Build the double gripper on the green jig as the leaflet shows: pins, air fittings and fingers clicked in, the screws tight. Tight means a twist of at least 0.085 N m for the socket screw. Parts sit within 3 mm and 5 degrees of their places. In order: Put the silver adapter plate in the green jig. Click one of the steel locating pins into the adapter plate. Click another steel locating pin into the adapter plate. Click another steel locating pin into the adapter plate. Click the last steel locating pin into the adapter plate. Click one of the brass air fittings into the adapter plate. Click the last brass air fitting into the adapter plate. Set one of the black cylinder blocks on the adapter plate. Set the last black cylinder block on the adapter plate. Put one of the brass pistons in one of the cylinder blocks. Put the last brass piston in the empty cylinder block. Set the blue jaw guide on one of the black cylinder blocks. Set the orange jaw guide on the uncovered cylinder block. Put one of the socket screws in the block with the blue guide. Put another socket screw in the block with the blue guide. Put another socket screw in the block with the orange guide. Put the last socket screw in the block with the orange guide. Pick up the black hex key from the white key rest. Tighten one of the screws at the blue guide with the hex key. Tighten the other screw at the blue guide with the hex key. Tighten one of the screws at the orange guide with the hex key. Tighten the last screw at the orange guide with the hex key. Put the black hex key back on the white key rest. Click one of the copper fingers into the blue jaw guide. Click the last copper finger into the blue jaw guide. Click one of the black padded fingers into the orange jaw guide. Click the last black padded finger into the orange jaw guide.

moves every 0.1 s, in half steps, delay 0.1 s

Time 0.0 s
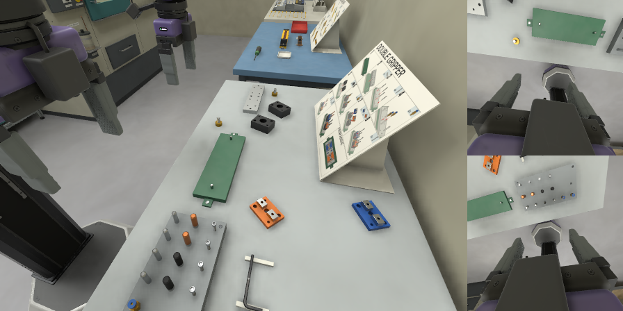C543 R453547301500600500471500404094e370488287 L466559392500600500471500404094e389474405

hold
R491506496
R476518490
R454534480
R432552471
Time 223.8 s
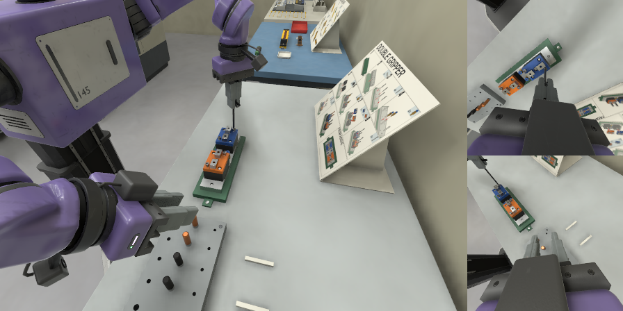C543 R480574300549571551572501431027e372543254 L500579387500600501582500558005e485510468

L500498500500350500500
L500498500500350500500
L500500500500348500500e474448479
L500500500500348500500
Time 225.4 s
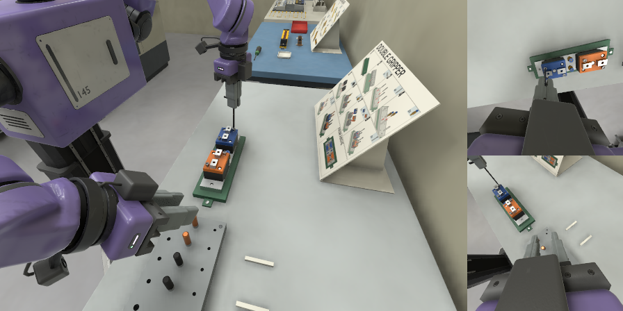C543 R480574300549571551572501431027e372543254 L500579387501600500459501409005e456473438

L500500500498350499500
L499498502500354500500
L500498500500374500500
L500500500500402500500
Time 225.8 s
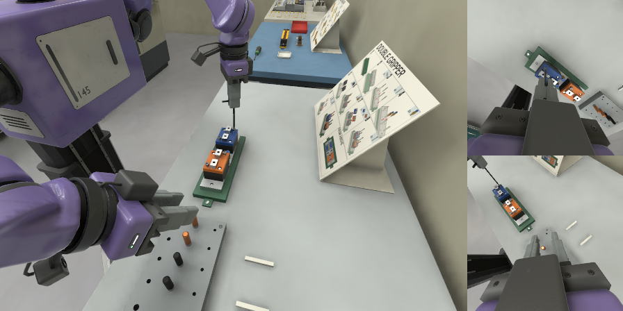C543 R480574300549571551572501431027e372543254 L500579387501600501544500410005e448471426

L502502501500440500500
L501506503
L501508503
L499508502
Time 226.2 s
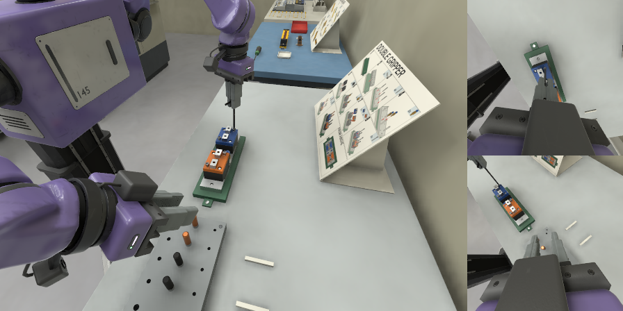C543 R480574300549571551572501431027e372543254 L500579387501600501572500430005e445472422

L498508499
L498508499
L500508500
L500508500
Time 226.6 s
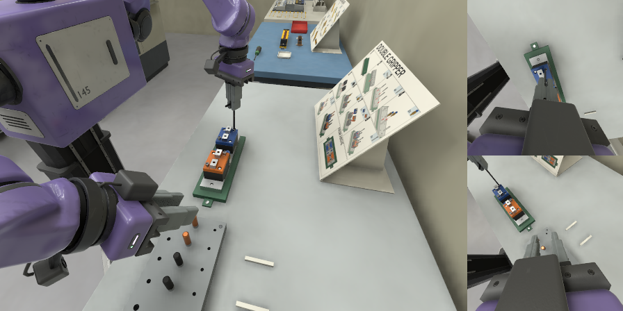C543 R480574300549571551572501431027e372543254 L500581387500600501572500431005e446472422

hold
hold
hold
L500504500500524500500
L499504502500554500500e524500531
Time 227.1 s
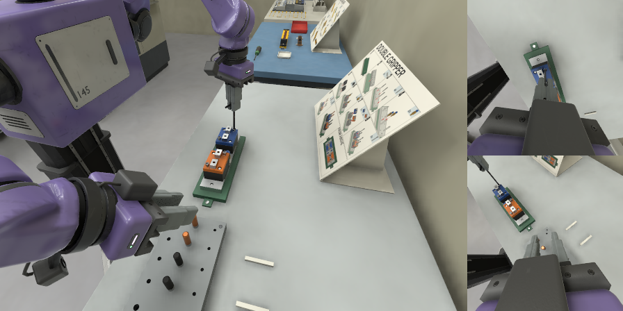C543 R480574300549571551572501431027e372543254 L500581387501600501572500431005e446472422

L499504502500594500500
L499504502499624502500
L499504502499642502500
L499504502499650502500
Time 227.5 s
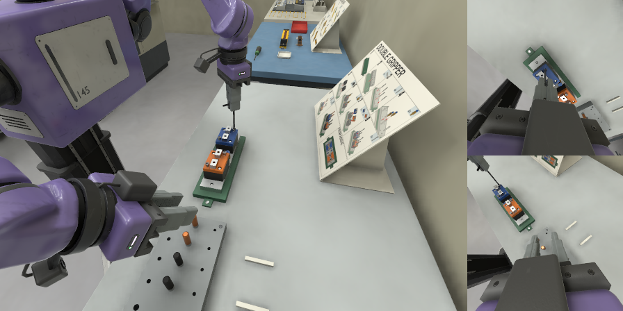C543 R480574300549571551572501431027e372543254 L500581387502600501535500406005e450472428

L500504500501652503500
L500504500501652503500e563530575
L500504500501652503500
L499504502499652502500
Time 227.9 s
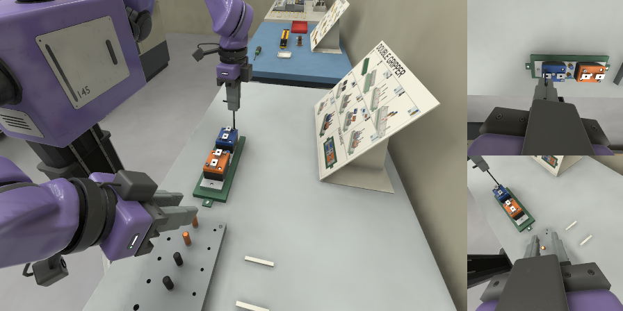C543 R480574300549571551572501431027e372543254 L500581387501600500450501413005e459475440

L499504502500652500500e558550571
L499504502500654500500
L499504502500654500500
L500504500499654502500
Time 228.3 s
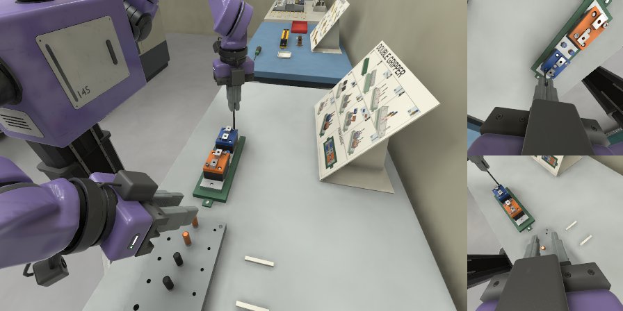C543 R480574300549571551572501431027e372543254 L500582387501600500401501485005e469482452

L500504500499652502500
L500504500499652502500e542564545
L500504500497652501500
L500504500497652501500
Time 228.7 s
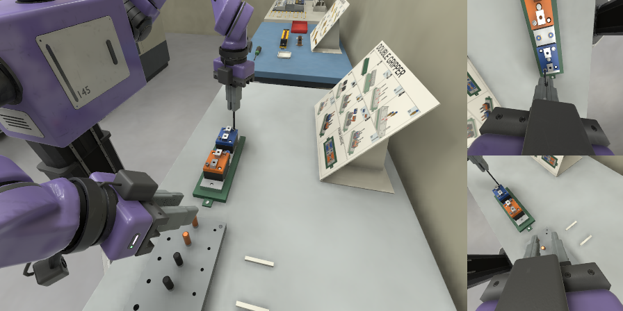C543 R480574300549571551572501431027e372543254 L500582387500600500426500567005e476491459

L500504500497652501500e530562532
L499504502500652500500
L499504502500652500500
L500504500500652500500e524558520
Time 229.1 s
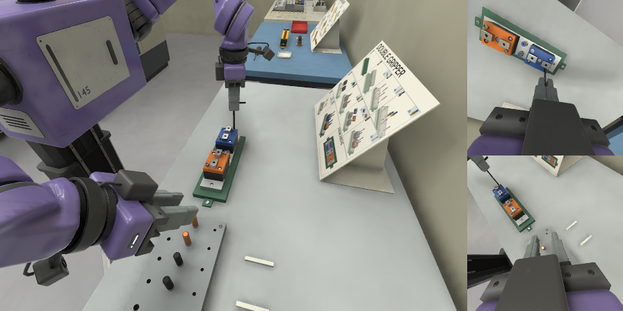C543 R480574300549571551572501431027e372543254 L500582387500600500506500600005e481501465

L500504500499652502500
L499504502499648502500
L499504502499628502500
L499502502500600500500
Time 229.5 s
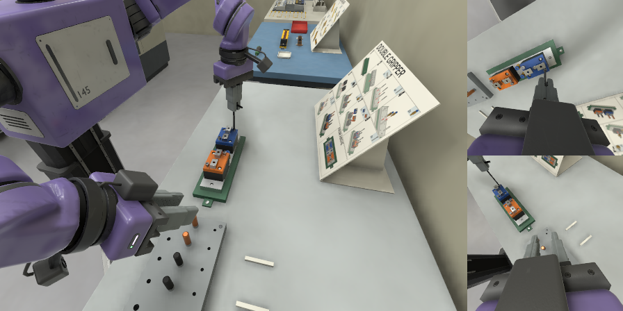C543 R480574300549571551572501431027e372543254 L500582387500600501581500559005e485510468

L500494500500562500500
L500484500499528502500
L500482500499486502500e497494501
L497486501500450500500e494486498
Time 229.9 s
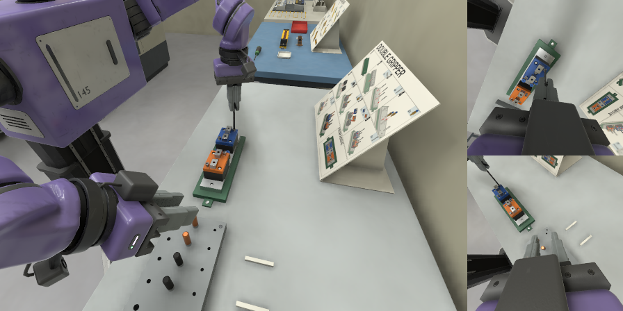C543 R481574300549571551572501431027e372543254 L500580387500600501598500518005e486513469

L497496501500410500500e491474494
L500500500500378500500
L500500500500360500500
L500500500500352500500e480452486
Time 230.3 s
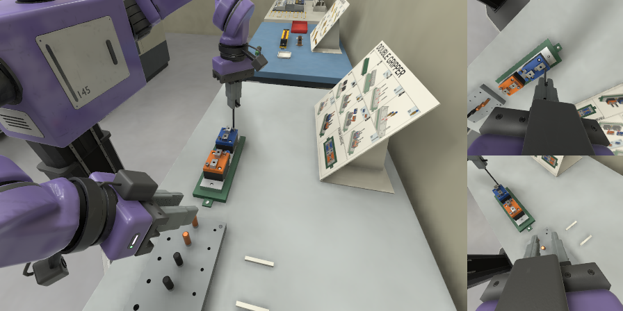C543 R480574300549571551572501431027e372542254 L500580387499600500575500566005e484507468

L500498500500350500500
L500498500500350500500
L500498500500350500500e475446477
L500500500500350500500
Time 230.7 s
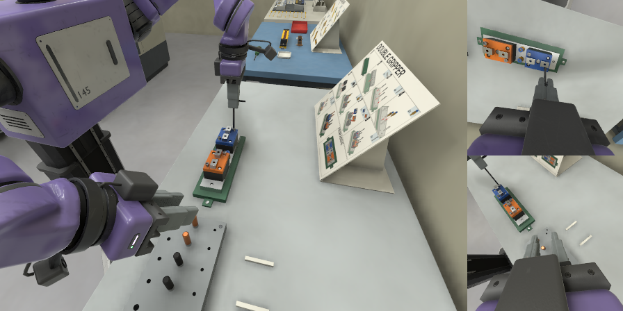C543 R480574300549571551572501431027e372543254 L500579387499600500508500600005e481500465

L500500500500348500500
L500500500500348500500e465444464
L500498500500348500500
L500498500499350502500
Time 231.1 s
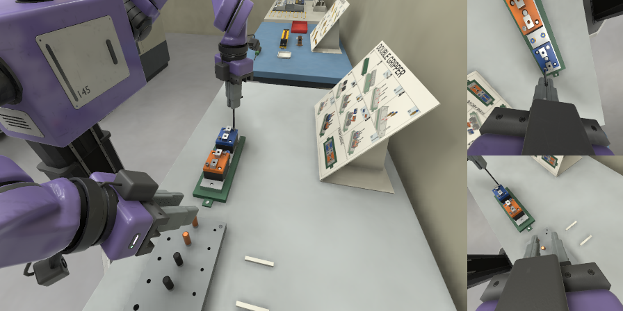C543 R481574300549571551572501431027e372542254 L500580387500600499427501568005e475490460

L502498501499350502500e455448450
L502500501500350500500
L502500501500350500500
L500498500500350500500e448456436
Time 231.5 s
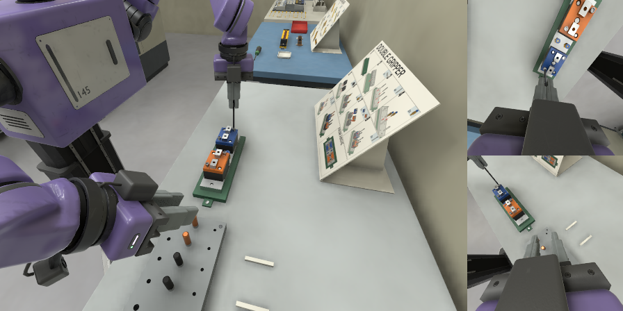C543 R480574300549571551572501431027e372543254 L500580387500600499401500486005e468481452

L500498500500350500500
L500498500500350500500
L502500501500350500500
L502500501500350500500
